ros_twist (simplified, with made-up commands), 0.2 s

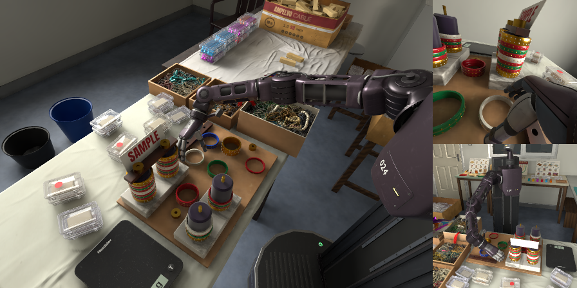R 565 -231 31, -25 42 -87, 79 61 6, 78, tips 13 -6 104, 18 84 106, 3 84 105, -11 85 102, -24 84 88. Base. Camera 497 326 693, -1 -68 -73, -99 -7 8

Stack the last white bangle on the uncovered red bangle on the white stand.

twist: {linear: {x: -0.001, y: -0.002, z: -0.003}, angular: {x: 0.00, y: 0.00, z: 0.00}}
gripper: {position: 0.078}
thumb: {thumb_x: 0.000, thumb_y: 0.000, thumb_z: 0.000}
index: {index_x: 0.000, index_y: 0.000, index_z: 0.000}
middle: {middle_x: 0.000, middle_y: 0.000, middle_z: 0.000}
ring: {ring_x: 0.000, ring_y: 0.000, ring_z: 0.000}
little: {little_x: 0.000, little_y: 0.000, little_z: 0.000}
cmd_vel: {linear: {x: 0.000, y: 0.000}, angular: {z: 0.00}}
